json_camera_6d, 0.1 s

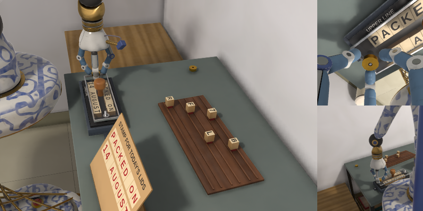R -192 -103 1177, -3 80 60, -79 34 -50, 33, tips 0 -25 147, 21 12 146, -21 12 147. Base. Camera 1499, 3 -80 -61
{"arm": {"position": [-0.192, -0.103, 1.177], "rotation": [0.608, 0.495, -0.621, -0.793, 0.345, -0.501], "gripper": 0.033, "thumb": [0.000, -0.025, 0.147], "index": [0.021, 0.012, 0.146], "middle": [-0.021, 0.012, 0.147]}, "base": [0.000, 0.000, 0.000]}

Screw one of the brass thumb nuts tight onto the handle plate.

{"arm": {"position": [-0.192, -0.103, 1.177], "rotation": [0.587, 0.504, -0.634, -0.809, 0.332, -0.485], "gripper": 0.024, "thumb": [0.000, -0.019, 0.147], "index": [0.017, 0.009, 0.146], "middle": [-0.017, 0.009, 0.147]}, "base": [0.000, 0.000, 0.000]}
